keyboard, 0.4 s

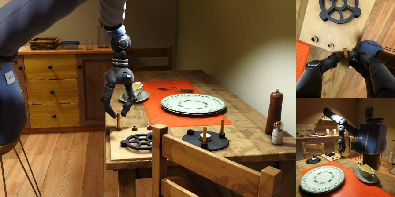R -114 420 1221, -5 99 -9, -90 -8 -44, 21, tips 0 -22 176, 15 21 178, -15 21 178. Base. Camera 1254, 0 29 96, 100 -1 0

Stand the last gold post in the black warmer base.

> f6 s1 x1 thumb 0 2 0 index 0 -2 0 middle 0 -2 0
